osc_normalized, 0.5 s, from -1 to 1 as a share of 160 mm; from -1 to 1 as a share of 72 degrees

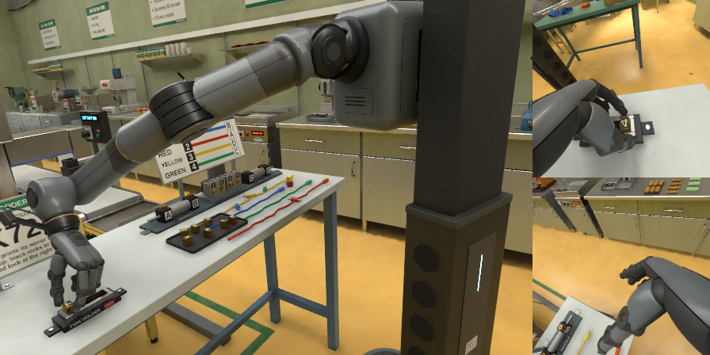R 502 -293 348, 43 60 -68, 49 -78 -38, 96, tips 17 -13 122, 29 106 123, 6 107 125, -18 107 121. L 212 741 39, -15 34 -93, 78 62 10, 19, tips 17 -21 124, 26 -71 125, 6 -44 75, -13 -40 66. Base. Camera -502 706 445, 82 -49 -30, -53 -84 -8

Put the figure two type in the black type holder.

[0.000, 0.000, 0.000, 0.000, 0.000, 0.000, -1.00, 0.000, 0.000, 0.000, 0.000, 0.000, 0.000, 0.000, 0.000, 0.000, 0.000, 0.000, 0.000, 0.073, -0.120, 0.169, 0.007, 0.005, 0.053, 0.60, 0.000, 0.000, 0.000, 0.000, 0.000, 0.000, 0.000, 0.000, 0.000, 0.000, 0.000, 0.000, 0.000, 0.000, 0.000]
